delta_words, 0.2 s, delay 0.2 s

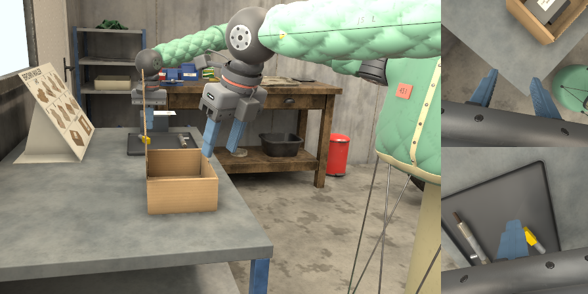R -229 302 1274, 0 100 0, -99 0 -10, 0. L 7 197 678, -21 95 22, 75 1 66, 50. Base. Camera 1248, 1 28 96, 100 -4 0

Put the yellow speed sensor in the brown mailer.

R left 3 down 2 away 11 cw 8 open 40 L right 0 B500500500
